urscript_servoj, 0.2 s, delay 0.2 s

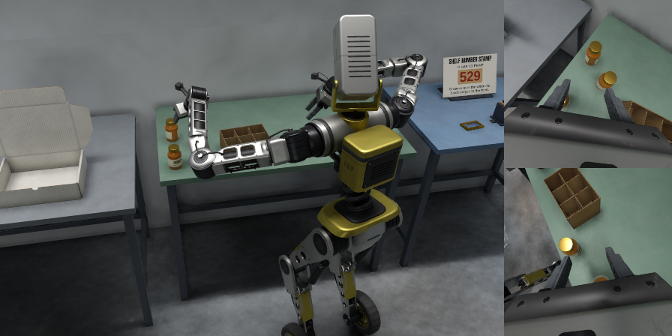R joints 109 57 -104 131 -92 50 20, 394 -91 181, 32 49 -81, 84 -55 0, 64. L joints 60 62 -41 96 -120 77 27, 571 389 202, 64 3 -77, 5 -100 0, 64. Torso joints 384. Base. Camera -981 976 1174, 69 -40 -60, -50 -87 1
servoj([1.9111, 0.9920, -1.8200, 2.2831, -1.6087, 0.8797, 0.3522]) # right
rq_move(107) # right
servoj([1.0425, 1.0878, -0.7141, 1.6784, -2.1026, 1.3391, 0.4660]) # left
rq_move(107) # left
set_torso([0.384])
set_base([0.000, 0.000, 0.0000])

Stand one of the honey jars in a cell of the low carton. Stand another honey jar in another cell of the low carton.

servoj([1.9109, 0.9951, -1.8200, 2.2853, -1.6084, 0.8804, 0.3511]) # right
servoj([1.0421, 1.0855, -0.7153, 1.6789, -2.1050, 1.3393, 0.4686]) # left
set_base([-0.005, 0.000, -0.0961])
